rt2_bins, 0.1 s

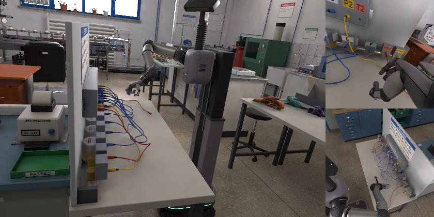R 469 22 944, 22 46 -86, 90 -43 0, 12, tips 14 22 90, 14 57 92, 5 36 62, -8 34 55. Base. Camera 674 1392 1352, -28 -91 -32, -96 25 10

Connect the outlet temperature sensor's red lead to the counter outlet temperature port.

0 118 132 124 128 128 142 216 128 128 128 128 128 128 128 128 128 128 128 128 128 128 128
